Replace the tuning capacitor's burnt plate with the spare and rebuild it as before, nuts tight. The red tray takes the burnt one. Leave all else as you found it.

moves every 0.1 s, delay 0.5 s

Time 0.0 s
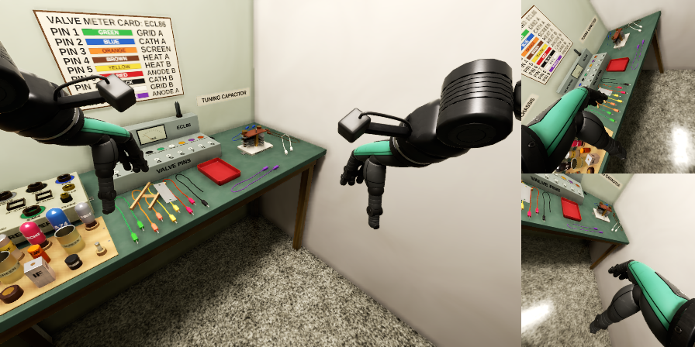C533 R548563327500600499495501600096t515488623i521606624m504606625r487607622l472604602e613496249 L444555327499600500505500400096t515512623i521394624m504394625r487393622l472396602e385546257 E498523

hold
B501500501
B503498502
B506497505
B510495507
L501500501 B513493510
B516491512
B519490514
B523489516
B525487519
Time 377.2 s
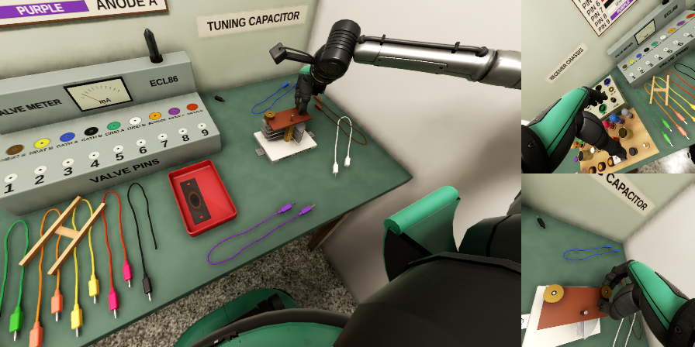C555 R536590371500600499493501600027t516526624i524567625m506568625r490543556l478542551e609530301 L389548243499600500546500411096t515512623i521394624m504394625r487393622l472396602e418517141 E472547

R501500501501454500500l500499501e486493520
R501500501500449500500r500499502l500500501
R501500502500444500500l501500502
R500500501500440500500
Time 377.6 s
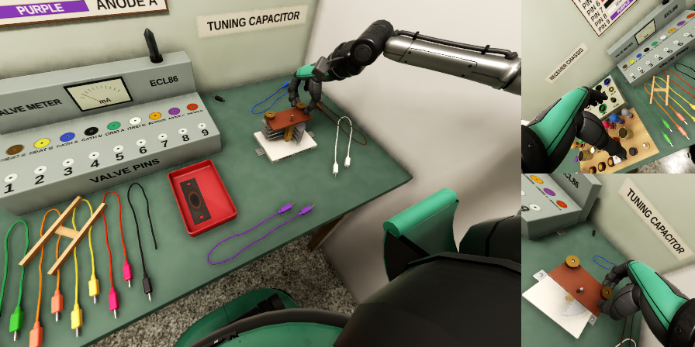C555 R536590371500600499432501574027t516525624i524567625m506568625r490543556l478542551e613531295 L389548243499600500546500411096t515512623i521394624m504394625r487393622l472396602e418517141 E472547

R499500501500438500500m500501500
R499500500500437500500
R499500500500437500500e442500532
R499500500500437499500i500501500r500500502l500499501
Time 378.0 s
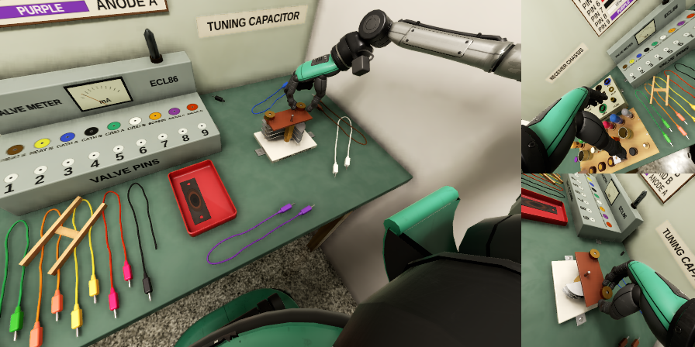C555 R536590371501600500402501518027t515526624i524567625m506568625r490542558l478541552e608529302 L389548243499600500546500411096t515512623i521394624m504394625r487393622l472396602e418517141 E472547

R500499501501440498500t500503500i500499500m501498500r500499507l500498506e448495519
R500499500500447498500t500505500i500497500m501496500
R501499500501458499500m500496500
R501500500500475499500t499500500i500497500m500496500
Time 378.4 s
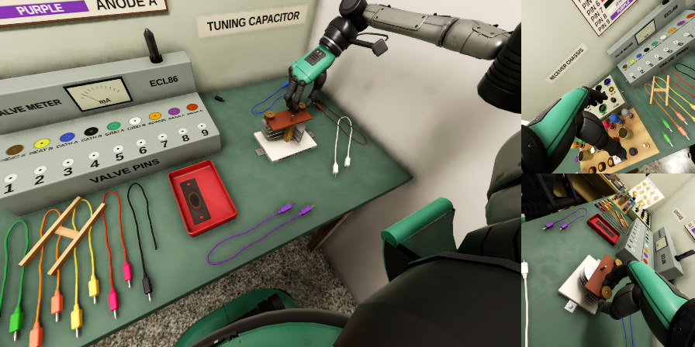C555 R536590372500600500421500438027t515526624i524567625m506569625r490542559l478541554e590529317 L389548243499600500546500411096t515512623i521394624m504394625r487393622l472396602e418517141 E472547

Rt500504499i500501500m499500500l501500500
Rt500508498i500499500m500498499r500500498l501500498
R500500500t501510497r500500497
Rt500507498l501500497
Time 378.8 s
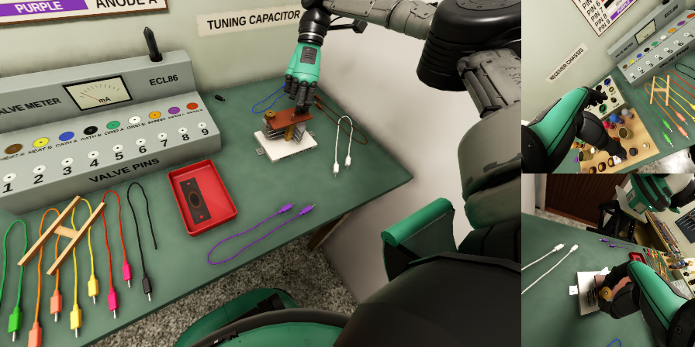C555 R536589372499600500491500400024t515528624i524566625m507567625r490540565l478539559e570527324 L389547243499600500546500411096t515512623i521394624m504394625r487393622l472396602e418517141 E472547

R500500499501508500500t500509497i499498499m500496498r500500497
R501500499501522500500t500511497i499496499m500495498r500500497l501500497
R501500499500538500500t501513497r500500497e521500495
R501500500500550500500t501515496i499495499m500494498r500500497l500500498
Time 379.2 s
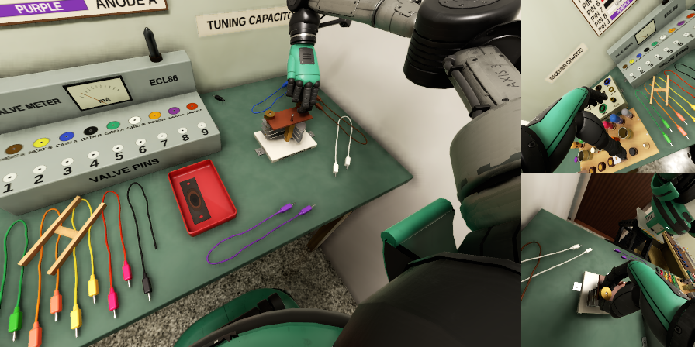C555 R536590372500600499513500401021t515529624i524565625m506565625r490541566l479539559e567527325 L389547243499600500546500411096t515512623i521394624m504394625r487393622l472396602e418517141 E472547

R501500500500558501500t502515496r500500497l500500498
R501500499500562501500t502516495i499494498m499492497l500501498e556498476
R501500499500564501500r500501497l500501498
R501500499500564501500
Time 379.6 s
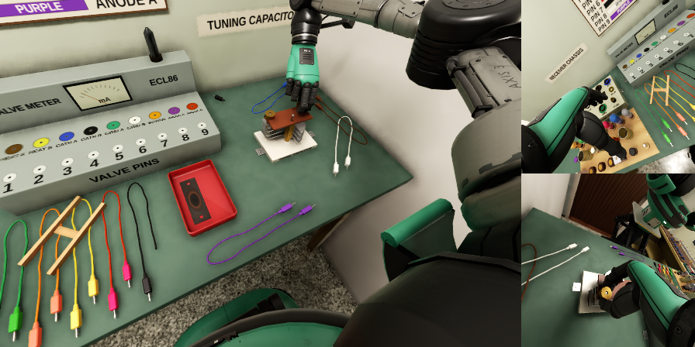C555 R536590372500600500500500400019t515530624i523564625m506564624r490540562l479539556e569528325 L389547243499600500546500411096t515512623i521394624m504394625r487393622l472396602e418517141 E472547

R501500499501563501500
R500500500501561501500r499501499l500501499
R500500500501557501500
R500500500501552502500
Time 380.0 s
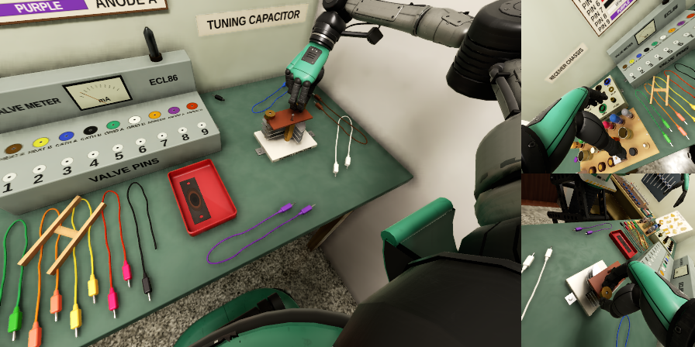C555 R536590372501600500432500427018t515531624i523564625m506564625r490540559l479539553e585527319 L389547243499600500546500411096t515512623i521394624m504394625r487393622l472396602e418517141 E472547

R500500500501547501500i499493498r500502499l500501500
R500500500500545501500
R500500500500545501500
R500500500500546501500
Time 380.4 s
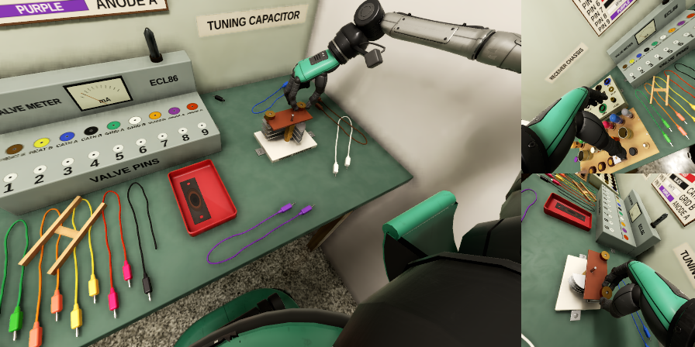C555 R536590371501600499400501504018t515531624i523564625m506564624r490541557l479540552e605529305 L389548243499600500546500411096t515512623i521394624m504394625r487393622l472396602e418517141 E472547

R500500500500548500500
R500500500500551500500e487492518
R500500501500554500500t503514496m500491497
R500500501500559500500e468484535
